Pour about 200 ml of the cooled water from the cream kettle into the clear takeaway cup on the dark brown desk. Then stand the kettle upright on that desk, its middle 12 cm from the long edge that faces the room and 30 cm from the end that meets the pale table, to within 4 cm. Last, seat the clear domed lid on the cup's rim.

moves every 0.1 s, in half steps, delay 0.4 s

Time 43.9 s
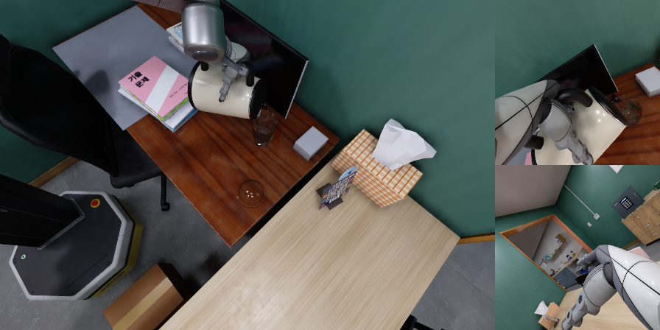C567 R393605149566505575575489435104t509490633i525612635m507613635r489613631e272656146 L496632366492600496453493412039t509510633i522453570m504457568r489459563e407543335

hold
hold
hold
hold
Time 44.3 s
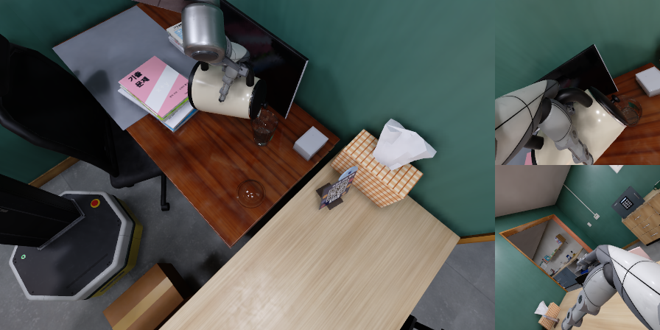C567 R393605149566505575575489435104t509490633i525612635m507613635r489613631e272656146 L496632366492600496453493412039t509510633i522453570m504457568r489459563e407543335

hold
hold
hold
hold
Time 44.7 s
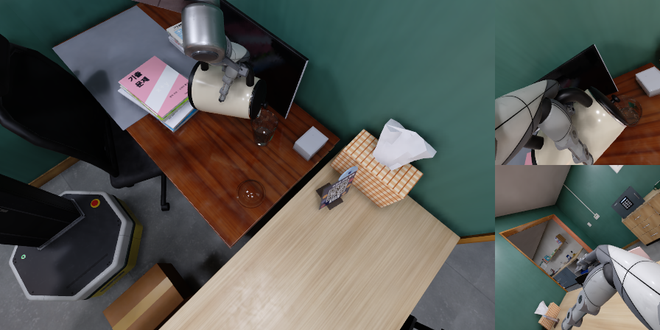C567 R393605149566505575575489435104t509490633i525612635m507613635r489613631e272656146 L496632366492600496453493412039t509510633i522453570m504457568r489459563e407543335

hold
hold
L496488499
L496488499505500504500
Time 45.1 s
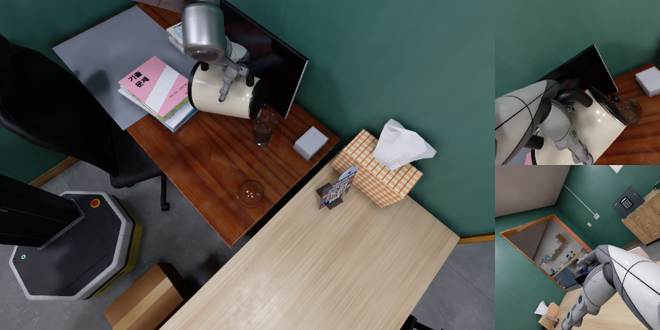C567 R393605149566505575575489435104t509490633i525612635m507613635r489613631e272656146 L496632366492600496453493412039t509510633i522453570m504457568r489459563e407543335

L497488497504500506500
L499486497503502508500
L500486496505502509500
L501486498506500507500e511518500
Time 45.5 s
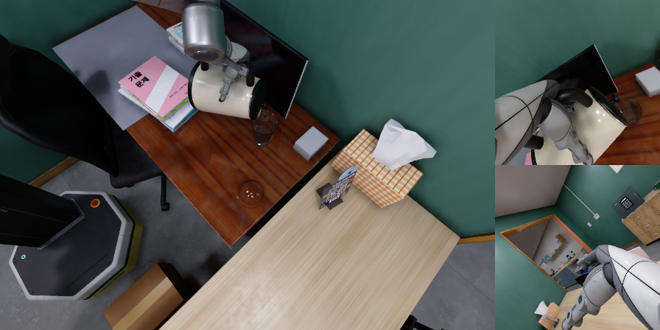C567 R393605149566505575575489435104t509490633i525612635m507613635r489613631e272656146 L496632366492600497453493412039t509510633i522453570m504457568r489459563e407543335

L500486496506500507500e511518500
L501484496505500509500e511520494
L500484496505500509500
L500484496505500509500
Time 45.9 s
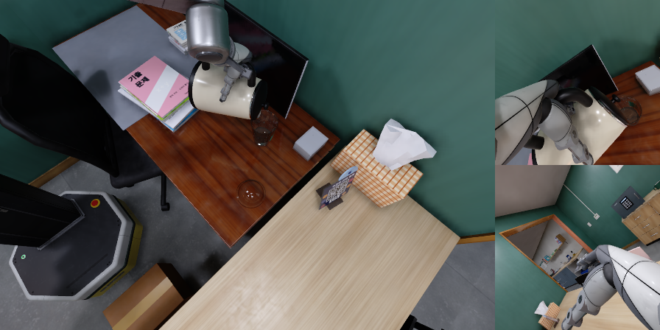C567 R393605149566505575575489435104t509490633i525612635m507613635r489613631e272656146 L497632366489599498452493412039t509510633i522453570m504457568r489459563e409545335

Le509514499
L496488499505500504500
L495488502
hold
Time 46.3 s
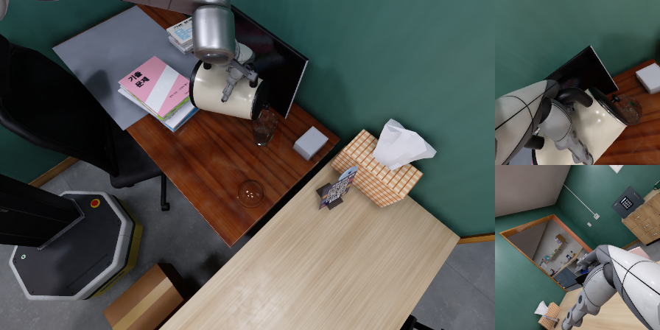C567 R393605149566505575575489435104t509490633i525612635m507613635r489613631e272656146 L498631365486599500453493412039t509510633i522453570m504457568r489459563e410547335

hold
hold
hold
hold
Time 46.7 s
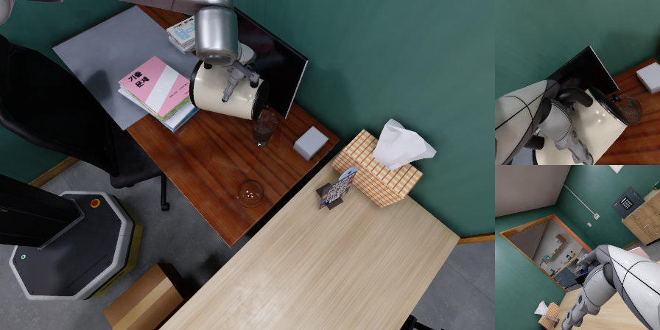C567 R393605149566505575575489435104t509490633i525612635m507613635r489613631e272656146 L499631365485599501453493412039t509510633i522453570m504457568r489459563e411548335

hold
hold
hold
hold
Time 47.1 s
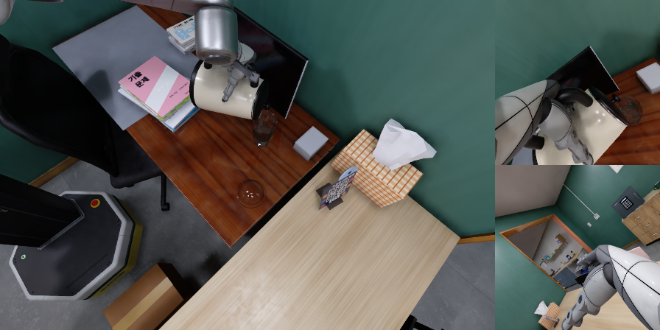C567 R393605149566505575575489435104t509490633i525612635m507613635r489613631e272656146 L499631365485599501453493412039t509510633i522453570m504457568r489459563e411548336

hold
hold
hold
hold
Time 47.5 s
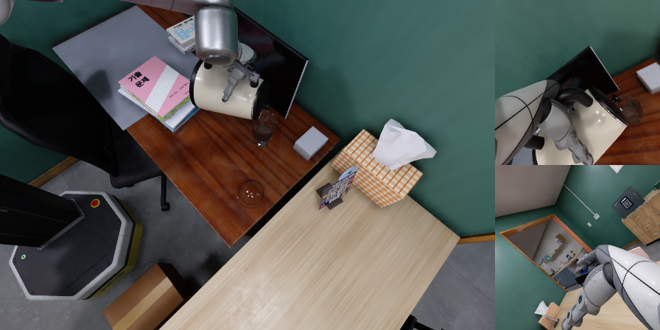C567 R393605149566505575575489435104t509490633i525612635m507613635r489613631e272656146 L499631365485599501453493412039t509510633i522453570m504457568r489459563e411548336

hold
hold
hold
hold
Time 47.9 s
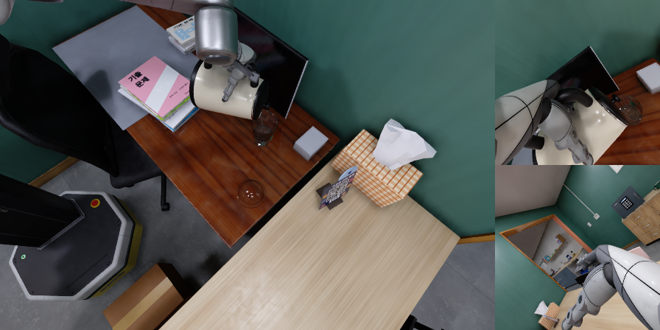C567 R393605149566505575575489435104t509490633i525612635m507613635r489613631e272656146 L499631365485599501453493412039t509510633i522453570m504457568r489459563e411548336

hold
hold
hold
hold
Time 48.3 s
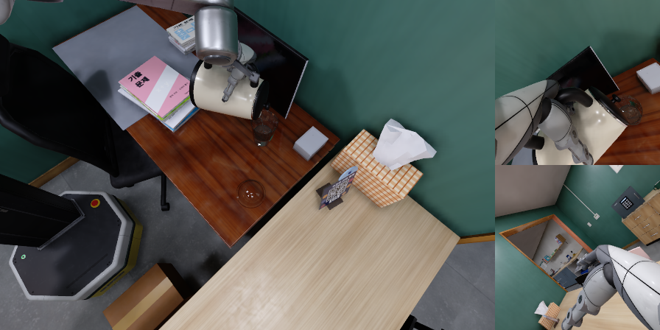C567 R393605149566505575575489435104t509490633i525612635m507613635r489613631e272656146 L499631365485599501453493412039t509510633i522453570m504457568r489459563e411548336

hold
hold
hold
hold
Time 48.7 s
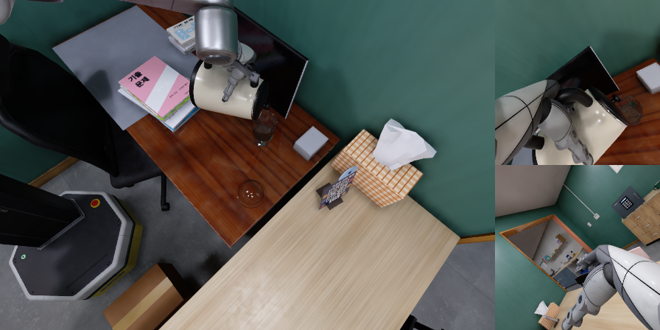C567 R393605149566505575575489435104t509490633i525612635m507613635r489613631e272656146 L499631365485599501453493412039t509510633i522453570m504457568r489459563e411548336

hold
hold
hold
hold
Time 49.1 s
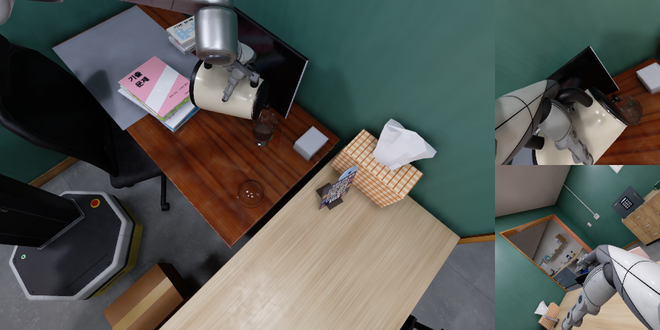C567 R393605149566505575575489435104t509490633i525612635m507613635r489613631e272656146 L499631365485599501453494412039t509510633i522453570m504457568r489459563e411548336

hold
hold
hold
hold
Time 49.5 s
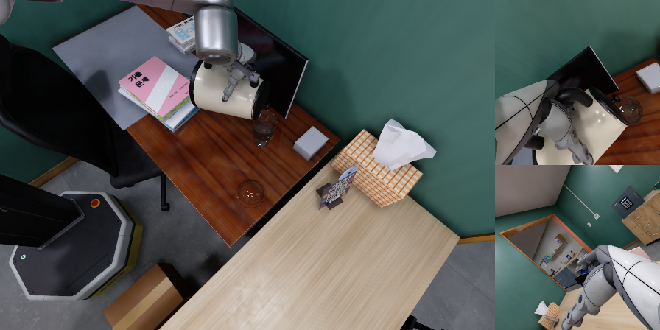C567 R393605149566505575575489435104t509490633i525612635m507613635r489613631e272656146 L499631365485599501453494412039t509510633i522453570m504457568r489459563e411548336

hold
hold
hold
hold
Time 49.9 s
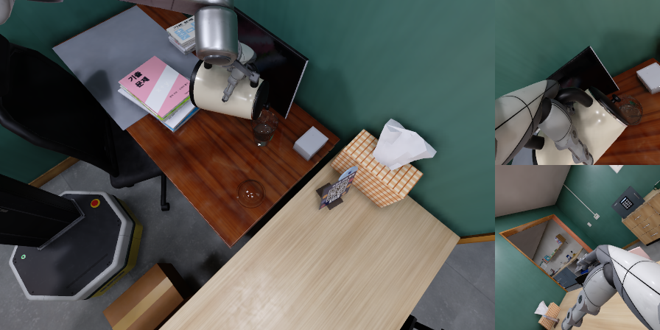C567 R393605149566505575575489435104t509490633i525612635m507613635r489613631e272656146 L499631365485599501453494412039t509510633i522453570m504457568r489459563e411548336

hold
hold
hold
hold
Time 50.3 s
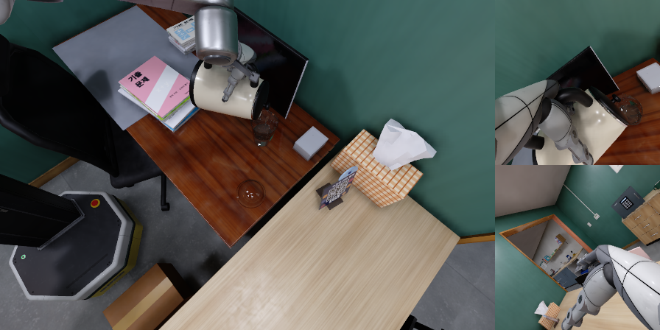C567 R393605149566505575575489435104t509490633i525612635m507613635r489613631e272656146 L499631365485599501453494412039t509510633i522453570m504457568r489459563e411548336

hold
hold
hold
hold
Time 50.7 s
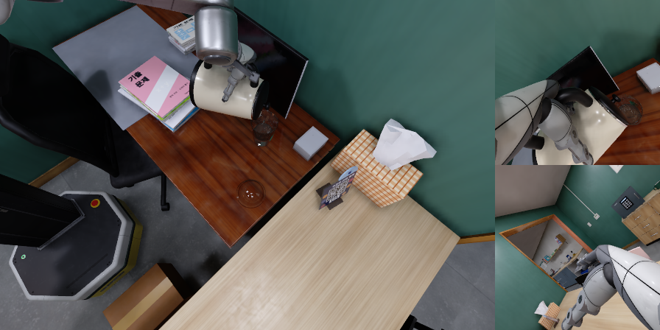C567 R393605149566505575575489435104t509490633i525612635m507613635r489613631e272656146 L499631365485599501453494412039t509510633i522453570m504457568r489459563e411548336

hold
hold
hold
hold
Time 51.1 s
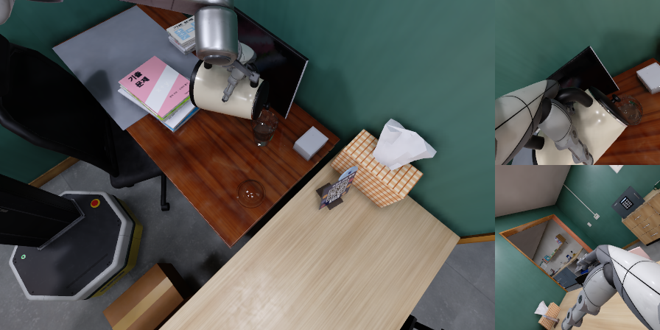C567 R393605149566505575575489435104t509490633i525612635m507613635r489613631e272656146 L499631365485599501453494412039t509510633i522453570m504457568r489459563e411548336

hold
hold
hold
hold
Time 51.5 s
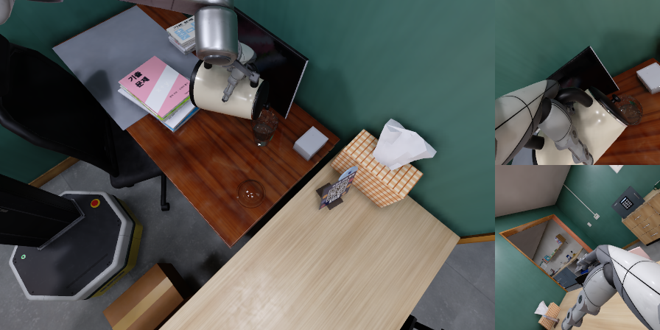C567 R393605149566505575575489435104t509490633i525612635m507613635r489613631e272656146 L499631365485599501453494412039t509510633i522453570m504457568r489459563e411548336

hold
hold
hold
hold
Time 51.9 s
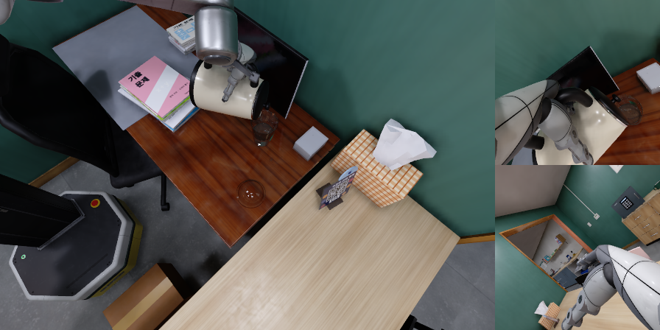C567 R393605149566505575575489435104t509490633i525612635m507613635r489613631e272656146 L499631365485599501453494412039t509510633i522453570m504457568r489459563e411548336

hold
hold
hold
hold
